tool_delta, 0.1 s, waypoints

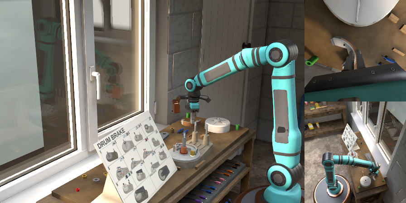R 241 803 2111, 0 100 0, 10 0 -100, 9. Base. Camera 1564, 0 31 95, 100 -1 0

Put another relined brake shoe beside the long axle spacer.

R500500480500500500491
